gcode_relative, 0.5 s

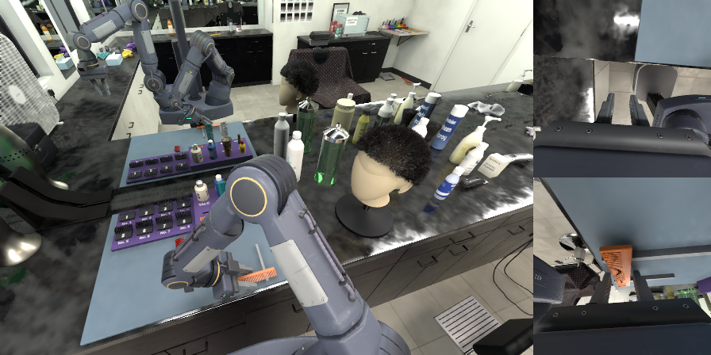R 338 -60 28, 0 -71 -71, 100 0 0, 36. L 263 419 242, 0 0 -100, 0 -100 0, 25. Base. Camera 52 -23 682, 71 -22 -67, -29 -96 0

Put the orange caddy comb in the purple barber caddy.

T1 G91 G1 X-0.1 Y0.0 Z0.0 A-0.2 B-0.4 C0.0 S23.1
